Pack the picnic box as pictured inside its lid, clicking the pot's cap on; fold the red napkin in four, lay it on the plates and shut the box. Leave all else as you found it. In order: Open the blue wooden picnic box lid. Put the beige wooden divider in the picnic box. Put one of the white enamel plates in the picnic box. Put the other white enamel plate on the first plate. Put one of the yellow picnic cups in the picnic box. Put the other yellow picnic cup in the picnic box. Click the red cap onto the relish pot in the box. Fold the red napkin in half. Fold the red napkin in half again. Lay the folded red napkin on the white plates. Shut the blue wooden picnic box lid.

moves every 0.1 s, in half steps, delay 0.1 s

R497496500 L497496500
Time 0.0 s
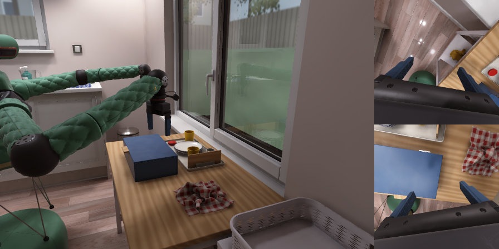C516 R473574494500600500568500427110e397559402 L431575672500600500568500427110e308534701

B500498499
B501494496
B502489493
B503483489
B504476485
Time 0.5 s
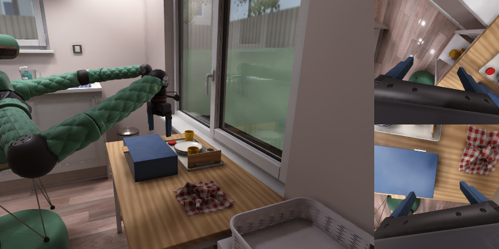C516 R475574488500600500566500425110e398559396 L437575666500600500566500425110e315534697

B505471481
B505465478
B506460475
B506456472
B507453469
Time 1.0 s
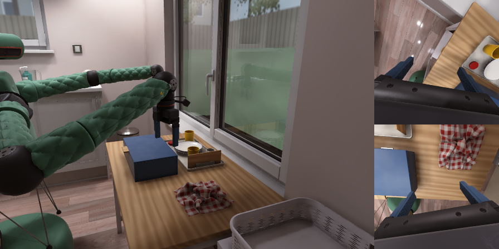C516 R485574458500600500560500420110e400559373 L461575639500600500560500420110e342534680

B507449467
B507448467
B508445465
B508444464
B508444464
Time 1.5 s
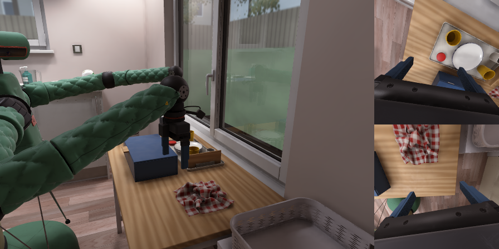C516 R495574413500600500550500413110e400559339 L493575596500600500550500413110e379534650

B507445465
B507446465
B507448467
R496494502 B508450468
B507454471
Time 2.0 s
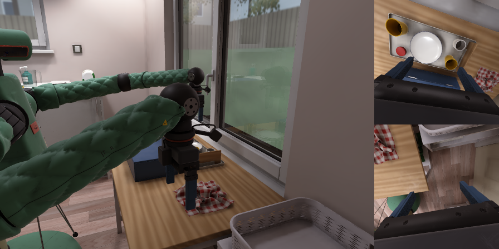C516 R498574366500600500539500408110e396559305 L519575548500600500539500408110e412534617

B506458473
B505462475
B505468479
B504473482
B503479486
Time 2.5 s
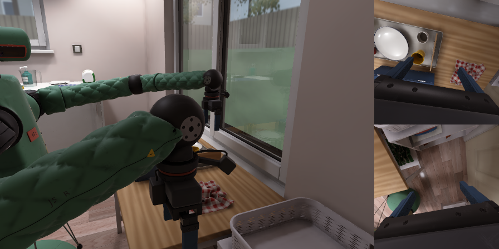C516 R498574335500600500531500405110e390559282 L533575514500600500531500405110e433534592

B503484490
B502490494
L497498500
hold
hold
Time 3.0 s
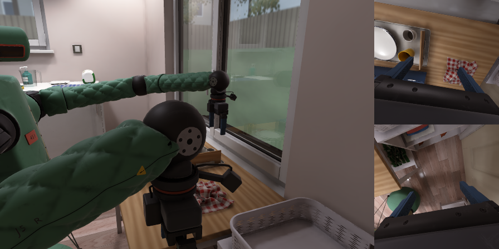C516 R497574327500600500529500404110e389559276 L536575506500600500529500404110e437534585

hold
hold
R498496499 L497496500
R497490500 L498490503
R498482503e509480501 L498482503e507492487
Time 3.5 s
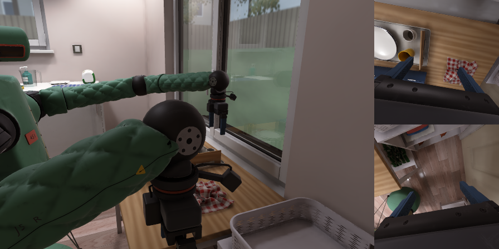C516 R497573327500600500529500404110e389559276 L536575506500600500529500404110e437534585

R498474503e506470502 L497474500e508482486
R496464502e506460502 L497466500e509474487
R497458500e506456502 L497462500e509470487
R497452500e509448501 L497454500e508462486
R499444502e510450503 L497446500e508460486
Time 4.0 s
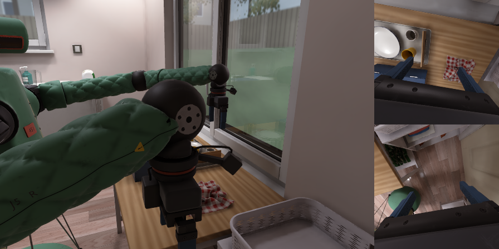C516 R497565327500600500529500404110e389550276 L536566506500600500529500404110e437525585

R496442502e512450504 L496440502e508460486
R499440502e510446503 L499442502e508456486
R497450500e509446501 L496450502e508458486
R499456502e509452501 L497458500e508466486
R497460500e509456501 L497460500e508470486
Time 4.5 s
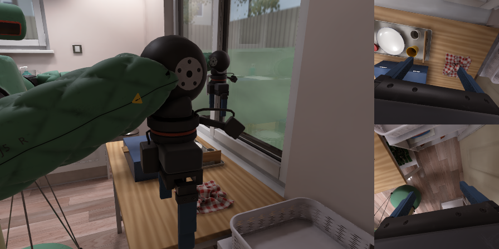C516 R497552327500600500529500404110e389538277 L536553506500600500529500404110e437513585

R499460502e509458501 L499462502e509470484
R496464502e508462503 L497464500e508474486
R496464502e508462503 L496464502e509474487
R497456500e508454503 L496458502e509466487
R497450500e509446501 L497450500e509460484
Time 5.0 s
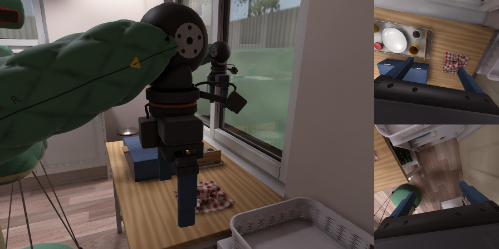C516 R497543327500600500529500404110e389529277 L536544506500600500530500404110e437504585

R496450502e509448501 L497452500e509462484
R496456502e509452501 L497456500e509466484
R499456502e509452501 L499458502e509466484
R499456502e510452503 L497456500e509466484
R499456502e510454503 L496456502e508466486
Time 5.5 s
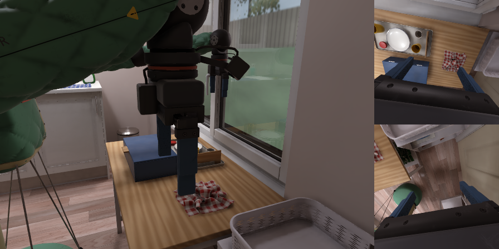C516 R497532327500600500529500404110e389518276 L536533506500600500529500404110e437493585

R496454502e509454501 L496456502e508466486
R496460502e509456501 L496460502e509468484
R496462502e509458501 L497464500e509472484
R497462500e510458503 L497464500e509472484
R497460500e510458503 L497460500e509470484
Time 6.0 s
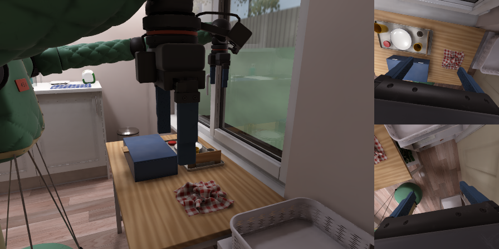C516 R497522327500600500529500404110e389509276 L536524506500600500529500404110e437483585

R497458500e510456503 L496458502e509468484
R496462502e509458501 L496464502e510472485
R498456503e510452503 L496458502e510466485
R498448503e510446503 L497450500e510460483
R496448502e510444503 L497448500e510460483
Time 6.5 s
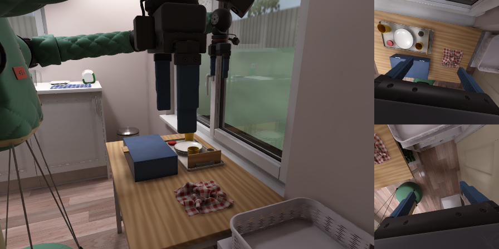C516 R497512327500600500529500404110e389498277 L536513506500600500529500404110e437473585

R496452502e509446501 L496452502e510462483
R497456500e509450501 L496456502e510464483
R497460500e510454503 L499458502e510468483
R497456500e510452503 L497460500e510468483
R498460503e510452503 L497462500e510468483
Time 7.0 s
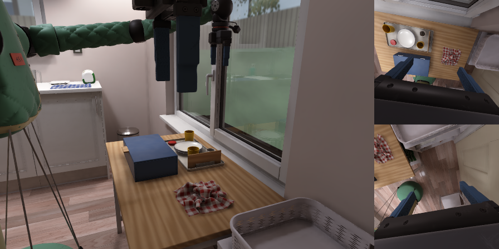C516 R497501327500600500529500404110e389487276 L536502506500600500529500404110e437462585

R496466502e509454501 L496466502e509470484
R496474502e508464503 L496474502e509480484
R496484502e506478502 L496484502e509490484
Le510502483
hold
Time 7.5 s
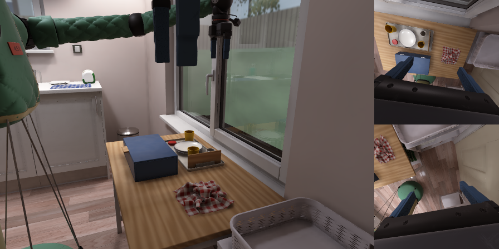C516 R497496327500600500529500404110e388481276 L536498506500600500529500404110e437456586

hold
hold
hold
L478512504500500500485
L458530507
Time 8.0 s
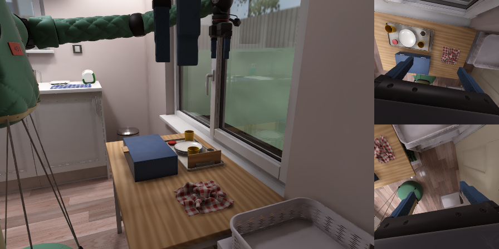C516 R497496327500600500529500404110e388482276 L535498506500600500529500404107e437457587

L437548509500498500500
L426556511
L417568510e476538544
L411572511500498500500e471538548
L407572510e469540547
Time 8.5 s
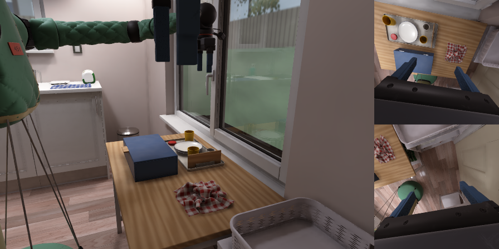C516 R497496327500600500529500404110e388482276 L516515508500600500531500405095e429465601

Re510490503 L407574510499498502500e470546542
L410572509499498502500e473546537
L411570511e473540535
L409576511500498500500
L409576511
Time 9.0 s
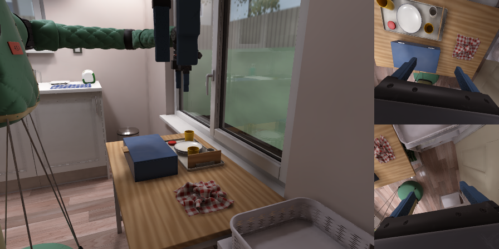C516 R497497327500600500529500404110e388482276 L493535511500600501532500405095e419475614

L410570509499498502500
L409574511499498502500
L409574511e467538528
L406576511500498500500
L409572511
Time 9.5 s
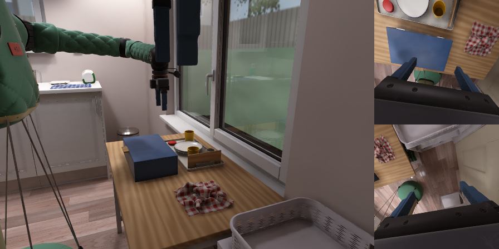C516 R497496327500600500529500404110e388481276 L470554513500600500534500406095e409485623

L407576510499498502500
L411572511
L409576511500498500500e465542522
L410574512
L409574511500498500500
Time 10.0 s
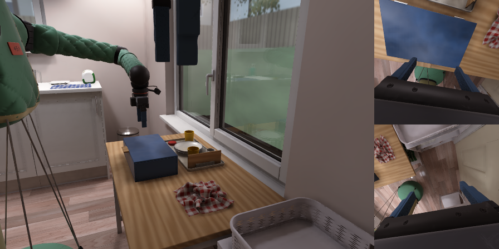C516 R497496327500600500529500404110e389481276 L447575516500600500535500406095e398497630

L411572511
L417568510500498500500
L434552507500498500500e475532507
L452536505e486520502
L476516503
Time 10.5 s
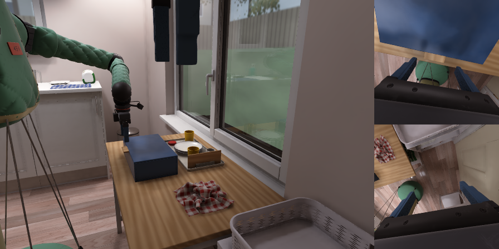C516 R497496327500600500529500404110e389481276 L429590518500600500537500407095e389506634

hold
hold
L499498502
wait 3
L497496500
hold
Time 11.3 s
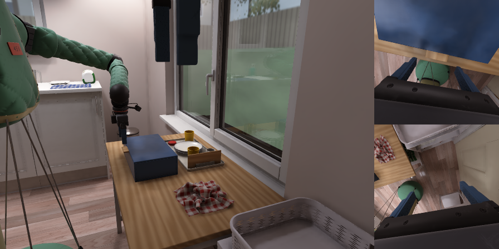C516 R497496327500600500529500404110e389481276 L428591518500600500537500407095e388507634

hold
hold
L499512502500498500496
L499528502
L500548503
L500556503500500500496
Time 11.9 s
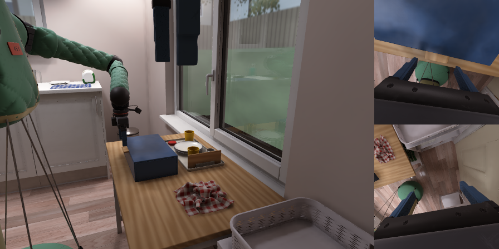C516 R497496327500600500529500404110e389481276 L428596518500600500538500407091e388510633

L500550503e505522489
L499536502
L500518500
hold
hold
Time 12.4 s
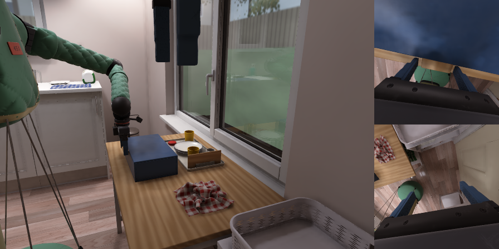C516 R497496327500600500529500404110e389481276 L429605518500600500538500407087e388514632

L499498502498500499496
hold
L496498502500500500500
hold
L497496500500500500496
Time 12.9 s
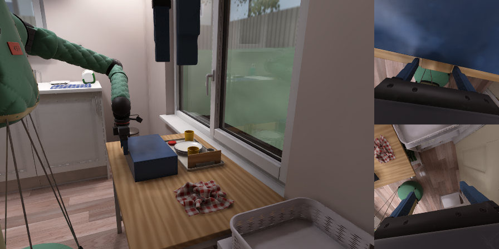C516 R497496327500600500529500404110e389481276 L428605518500600500538500407083e388514632

hold
L499498502500500500496
hold
L499498502500500500496
hold
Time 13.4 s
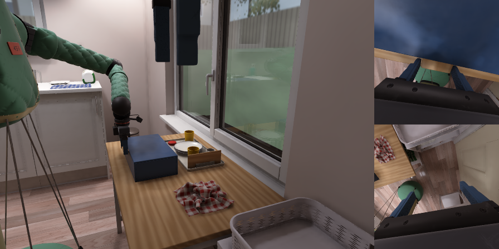C516 R497496327500600500529500404110e389481276 L429605518500600500538500407071e388514632

L497498500500500500496
hold
L497494500500500500496
L499480502
L502460501499500502500
L507434505498500503500
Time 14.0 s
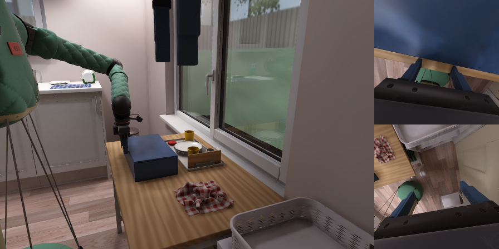C516 R497496327500600500529500404110e389481276 L429603518499600500537500407070e388512632

L513412507497500505500e510450510
L525402510495498507500e510444510
L534402514497498505500e510442510
L543406519498500506500
L551412522498500506500
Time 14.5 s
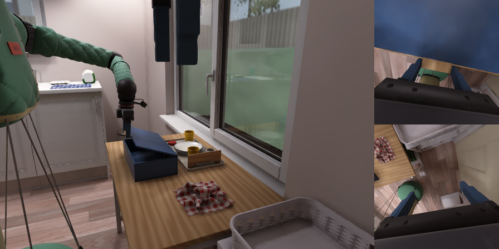C516 R497496327500600500529500404110e389481276 L434581520493600498537500407070e390498635

L560414526495498507500
L566422528495498507500
L573430532497498505500e517464493
L579438534497498505500e523466489
L583450535498498506500e526474487
